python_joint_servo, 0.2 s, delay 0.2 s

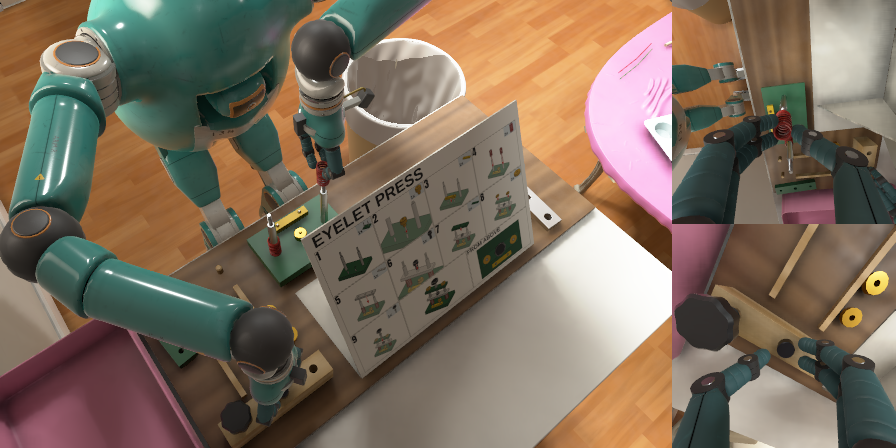R joints 118 60 -82 70 99 -88 -91, 637 -239 88, 0 0 -100, -59 80 0, 30, tips 0 -24 145, 12 24 147, -12 23 147. L joints 149 49 -90 105 -58 84 73, 417 6 217, -1 0 -100, 98 -17 -1, 13, tips 0 16 145, 12 -14 146, -12 -13 147. Torso joints 347. Base. Camera 834 -287 900, -40 31 -86, 60 80 1
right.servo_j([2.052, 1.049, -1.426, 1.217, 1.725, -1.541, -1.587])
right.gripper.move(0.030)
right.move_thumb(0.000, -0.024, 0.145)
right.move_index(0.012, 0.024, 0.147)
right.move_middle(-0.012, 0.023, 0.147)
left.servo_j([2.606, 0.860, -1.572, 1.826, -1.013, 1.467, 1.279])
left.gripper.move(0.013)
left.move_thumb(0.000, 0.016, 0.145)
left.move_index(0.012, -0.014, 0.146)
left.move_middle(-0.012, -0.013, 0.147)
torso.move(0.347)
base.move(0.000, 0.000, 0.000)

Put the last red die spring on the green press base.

right.gripper.move(0.031)
right.move_middle(-0.012, 0.024, 0.147)
left.servo_j([2.566, 0.854, -1.592, 1.866, -1.061, 1.416, 1.304])
left.gripper.move(0.000)
left.move_thumb(0.000, 0.006, 0.141)
left.move_index(0.012, -0.007, 0.144)
left.move_middle(-0.012, -0.005, 0.144)
